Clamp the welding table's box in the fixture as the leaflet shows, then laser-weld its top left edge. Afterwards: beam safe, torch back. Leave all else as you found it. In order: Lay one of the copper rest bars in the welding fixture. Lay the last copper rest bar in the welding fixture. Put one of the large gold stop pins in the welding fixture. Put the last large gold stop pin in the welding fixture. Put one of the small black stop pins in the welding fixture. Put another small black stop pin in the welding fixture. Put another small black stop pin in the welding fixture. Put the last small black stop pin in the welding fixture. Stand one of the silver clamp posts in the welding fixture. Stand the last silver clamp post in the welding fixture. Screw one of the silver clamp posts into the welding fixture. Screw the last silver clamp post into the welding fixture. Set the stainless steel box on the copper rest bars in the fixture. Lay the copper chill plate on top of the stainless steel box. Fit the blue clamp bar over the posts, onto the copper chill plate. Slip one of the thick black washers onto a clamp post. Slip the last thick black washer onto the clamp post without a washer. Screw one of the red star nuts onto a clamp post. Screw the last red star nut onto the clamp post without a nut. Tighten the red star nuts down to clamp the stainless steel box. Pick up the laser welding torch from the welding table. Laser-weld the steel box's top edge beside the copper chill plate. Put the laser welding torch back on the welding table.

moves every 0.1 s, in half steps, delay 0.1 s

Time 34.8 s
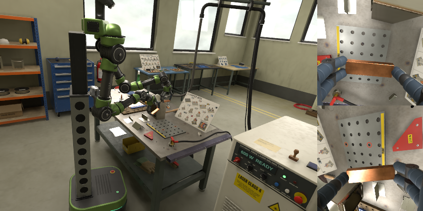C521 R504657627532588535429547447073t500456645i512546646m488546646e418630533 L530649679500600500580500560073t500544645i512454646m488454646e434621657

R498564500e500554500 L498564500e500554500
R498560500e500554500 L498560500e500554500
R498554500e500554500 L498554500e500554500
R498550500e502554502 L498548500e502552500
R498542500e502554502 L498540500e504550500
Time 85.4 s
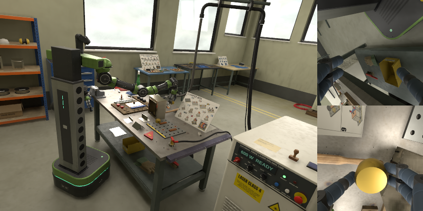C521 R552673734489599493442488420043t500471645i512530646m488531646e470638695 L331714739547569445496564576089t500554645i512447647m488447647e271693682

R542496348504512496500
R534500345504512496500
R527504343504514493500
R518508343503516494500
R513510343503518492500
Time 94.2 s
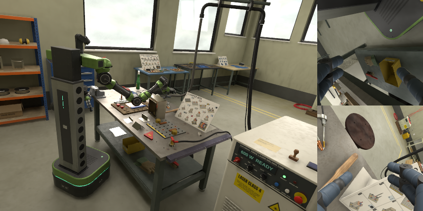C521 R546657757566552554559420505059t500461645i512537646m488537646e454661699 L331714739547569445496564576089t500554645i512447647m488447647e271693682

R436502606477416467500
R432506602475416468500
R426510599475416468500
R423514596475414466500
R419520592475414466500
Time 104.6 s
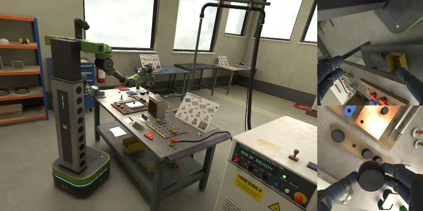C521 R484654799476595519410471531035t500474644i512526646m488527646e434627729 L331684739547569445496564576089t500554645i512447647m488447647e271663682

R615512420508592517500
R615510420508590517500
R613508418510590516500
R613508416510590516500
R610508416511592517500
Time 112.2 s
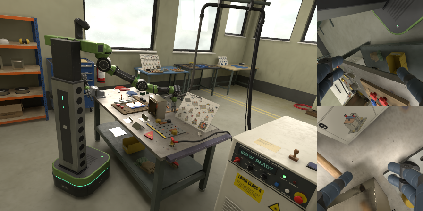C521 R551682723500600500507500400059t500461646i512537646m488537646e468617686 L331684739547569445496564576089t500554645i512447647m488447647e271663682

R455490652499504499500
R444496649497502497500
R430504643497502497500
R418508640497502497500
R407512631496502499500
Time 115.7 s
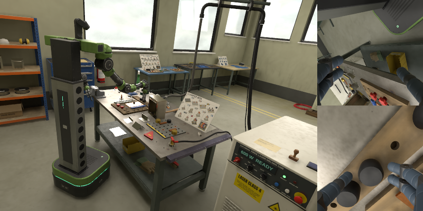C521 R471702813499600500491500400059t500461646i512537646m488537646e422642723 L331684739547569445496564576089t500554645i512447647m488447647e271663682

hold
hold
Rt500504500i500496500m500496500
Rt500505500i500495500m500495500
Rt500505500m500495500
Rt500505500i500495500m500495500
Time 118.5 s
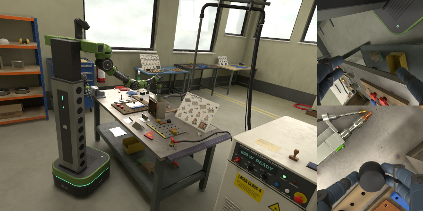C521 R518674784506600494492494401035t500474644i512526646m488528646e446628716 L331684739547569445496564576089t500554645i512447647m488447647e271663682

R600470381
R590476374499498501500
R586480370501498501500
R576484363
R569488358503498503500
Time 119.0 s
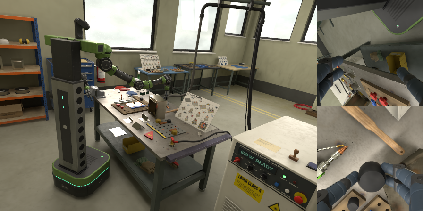C521 R538670758505600494493494400035t500474644i512526646m488528646e458623705 L331684739547569445496564576089t500554645i512447647m488447647e271663682

R562492354503498503500
R553496351503498503500
R542502348504498501500
R535506346
R525508345504500501500
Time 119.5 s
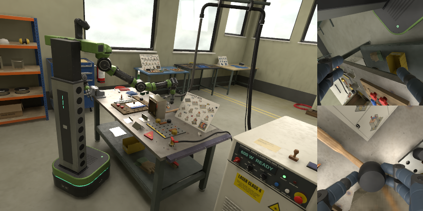C521 R550671727504600497495497400035t500474644i512526646m488528647e464624689 L331684739547569445496564576089t500554645i512447647m488447647e271663682

R518510343
R508514342504502501500
R500516342
R493520343503502503500
R486520344
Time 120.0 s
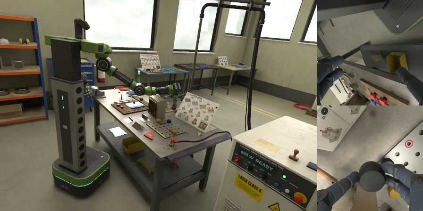C521 R552675694503600499494500400035t500474644i512526646m488528647e464627672 L331684739547569445496564576089t500554645i512447647m488447647e271663682

R479524345
R471526347501502501500
R463528349t500530487i500474490m500471489
R456532351
R450534353499502501500
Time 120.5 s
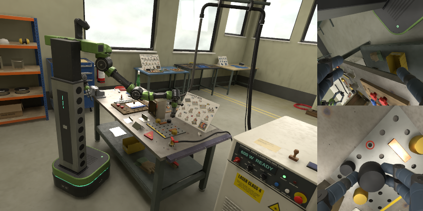C521 R547681662502600501493501400035t500474644i512526646m488528646e459633657 L331684739547569445496564576089t500554645i512447647m488447647e271663682

R444540359500504503500
R444548370
R447558387500504503500
R462566423
R475568460
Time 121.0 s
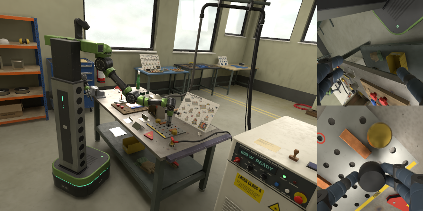C521 R537693636500600501490501400035t500474644i512526646m488528646e453637646 L331684739547569445496564577089t500554645i512447647m488447647e271663682

R489548486
R496522499497500500500
hold
hold
hold
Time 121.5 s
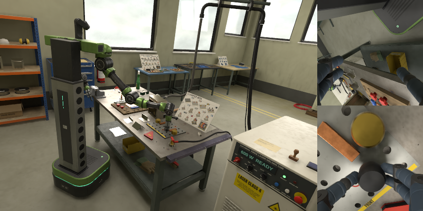C521 R535699635500600500490500400035t500474644i512526646m488528646e452638645 L331684739547569445496564576089t500554645i512447647m488447647e271663682

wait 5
R499502504499500501500
R500512506497500503500
R500518506
R500518503
R499516501
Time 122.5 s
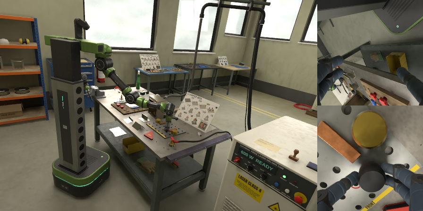C521 R536702636498600499490499400035t500474644i512526646m488528646e453637646 L331684739547569445496564576089t500554645i512447647m488447647e271663682

R497514500
hold
hold
R499498501500500500500
R497496500
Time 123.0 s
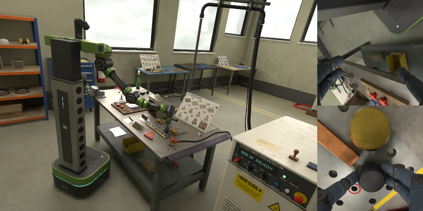C521 R536705635498600499490498400035t500474644i512526646m488528646e454636645 L331684739547569445496564577089t500554645i512447647m488447647e271663682

hold
Rt500529488
R499498501t500516496i500486496m500485496
Rt500501500i500499500m500499500
Rt500499500i500501500m500501500
Rt500498500i500503500m500503500
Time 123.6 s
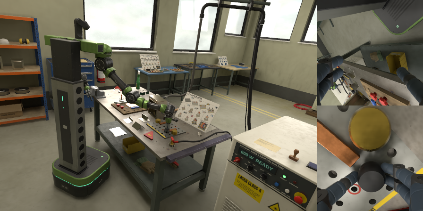C521 R536705636498600498490498400040t500472645i512528646m488530647e454636645 L331684739547569445496564577089t500554645i512447647m488447647e271663682

Rt500497500i500503500m500503500
Rt500492500i500508500m500507500
Rt500491500i500509500m500507500
Ri500507500m500505500
Ri500503500
hold
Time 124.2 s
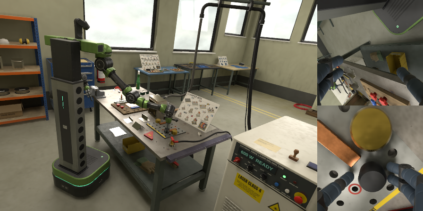C521 R536705636498600499490498400058t500462645i512537646m488537647e454636645 L331684739547569445496564576089t500554645i512447647m488447647e271663682

hold
Rt500499501
R497480500
R497448500
R497410506501500499500
R495380521506502497500
R491368545507504496500
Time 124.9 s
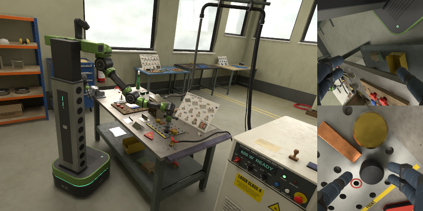C521 R536696636499600499490499400059t500461646i512537646m488537647e452638646 L331684739547569445496564577089t500554645i512447647m488447647e271663682

R487370573510504493500
R481382599507504493500
R477396617507502493500
R472406627506502494500
R467416632
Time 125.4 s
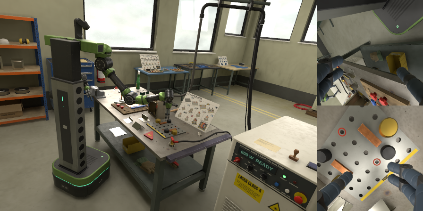C521 R533671654504600504488504401059t500461646i512537646m488537647e449643654 L331684739547569445496564577089t500554645i512447647m488447647e271663682

R462426637503502497500
R458432638
R454440639
R448444639500500497500
R444448640
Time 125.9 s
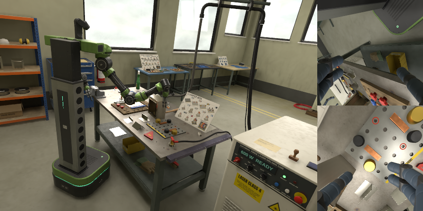C521 R525656682506600505487506401059t500461646i512537646m488537647e446647667 L331684739547569445496564576089t500554645i512447647m488447647e271663682

R440454639500502497500
R437458639
R434464639
R430470640500500500500
R428478639
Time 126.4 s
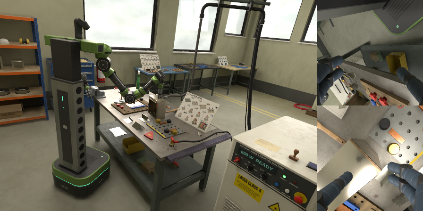C521 R513647712508600504486505401059t500461646i512537646m488537647e442649681 L331684739547569445496564576089t500554645i512447647m488447647e271663682

R426486639
R426494639500498500500
R426506639500494500500
R427520637500490503500
R430538632499486504500
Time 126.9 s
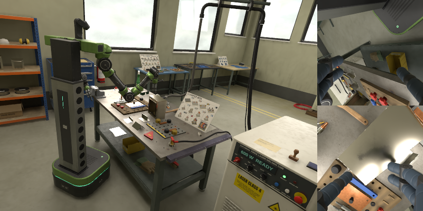C521 R498646741508600503488504401059t500461646i512537646m488537647e435650695 L331684739547569445496564576089t500554645i512447647m488447647e271663682

R434556628499484504500
R439576621497480506500
R443592611496478507500
R447600595496478507500
R452602580497478508500
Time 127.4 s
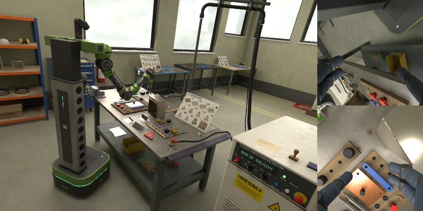C521 R485661768503600501501501400059t500461646i512537646m488537647e427652703 L331684739547569445496564576089t500554645i512447647m488447647e271663682

R462584556498482507500
R477550531
hold
R496502501
hold
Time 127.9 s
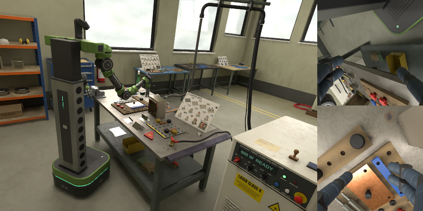C521 R479674777499600499510500401059t500461646i512537646m488537647e424652705 L331684739547569445496564576089t500554645i512447647m488447647e271663682

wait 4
R499498496
hold
hold
hold
R499500499 L499500499
R499510499e500510500 L499510499e501510501
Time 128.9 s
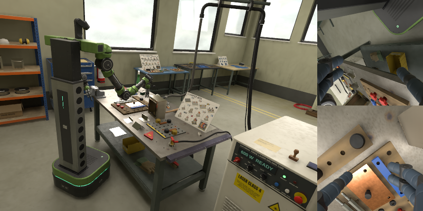C521 R479674777499600500510500401059t500461646i512537646m488537647e424652705 L331684739547569445496564576089t500554645i512447647m488447647e271663682

R499526499e500526500 L499526499e501528501
R499542499e500544500 L499544499e501544501
R497550500e501552501 L499552499e501554501
R499546501e501548501 L499546499e501550501
R499530499e501534501 L499530499e501534501
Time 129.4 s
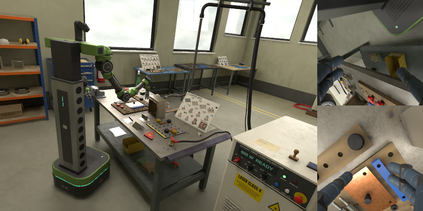C521 R479681777499600500510500401059t500461646i512537646m488537647e424660705 L331692739547569445496564576089t500554645i512447647m488447647e271671682

R499512499
hold
hold
hold
R485498539500498497500
R472498583500496497500
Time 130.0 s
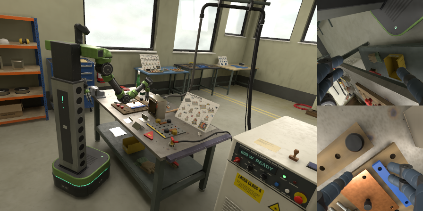C521 R479684777499600500510500401059t500461646i512537646m488537647e424662705 L331694739547569445496564576089t500554645i512447647m488447647e271673682

R457498622500494497500
R450500638
R445502645501494499500
R444502646 L499500499
R444502640503494500500
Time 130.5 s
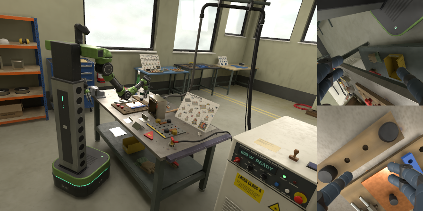C521 R471684803500600499514499401059t500461646i512537646m488537647e424653721 L331694739547569445496564576089t500554645i512447647m488447647e271673682

R447506629
R457520600501496499500
R471532565
R484530532
hold
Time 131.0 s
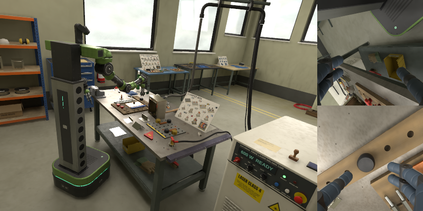C521 R462688825500600499517499401059t500461646i512537646m488537647e422642733 L331694739547569445496564576089t500554645i512447647m488447647e271673682

hold
hold
hold
R501530499501500501500
R503558497
